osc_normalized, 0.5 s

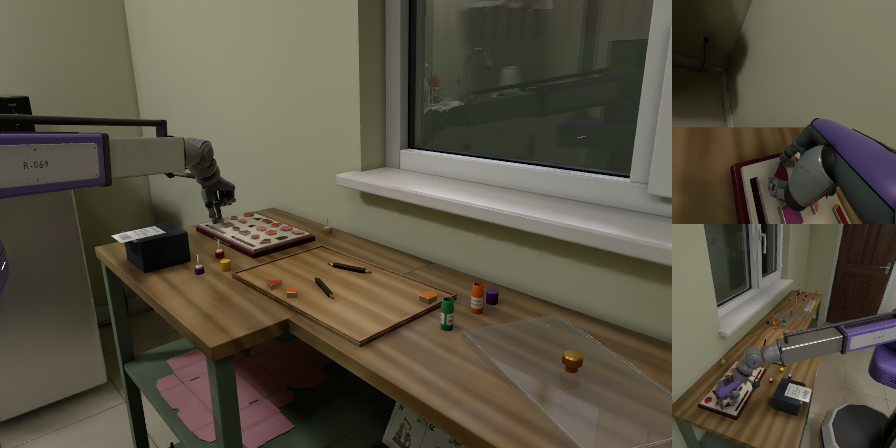R 586 612 38, 3 2 -100, 55 83 3, 7, tips 15 30 123, 16 70 123, 6 34 80, -8 30 72, -18 31 65. Base. Camera 307 -787 429, 40 87 -29, 90 -43 -3

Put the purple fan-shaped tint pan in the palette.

[0.003, 0.000, -0.013, 0.000, 0.000, 0.000, 0.69, 0.001, -0.035, 0.001, 0.000, 0.019, 0.001, 0.000, 0.000, 0.000, 0.000, 0.000, 0.000, -0.002, -0.003, -0.009, 0.000, 0.000, 0.000]
